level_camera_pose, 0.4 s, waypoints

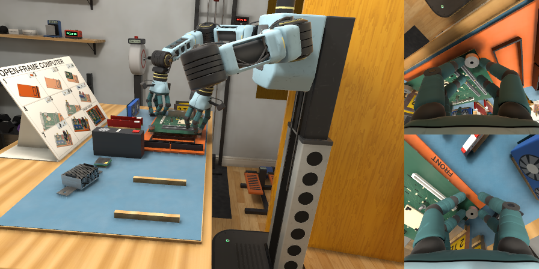R -172 340 1166, -6 100 -5, -69 -1 72, 19, tips 19 -17 131, 19 18 131, -19 20 131, -19 -19 131. L -6 337 985, -18 98 10, -52 0 -86, 22, tips 18 19 131, 19 -19 132, -19 -18 131, -19 18 131. Base. Camera 396, 2 35 94, 100 -6 0
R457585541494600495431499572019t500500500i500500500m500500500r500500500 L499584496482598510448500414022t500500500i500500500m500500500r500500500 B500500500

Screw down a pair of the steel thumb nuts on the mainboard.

R456585544491600499491500600005t500507497i500489496m500489496r500511495 L501584498493598519406500466004t500492497i500513495m500512496r500488496
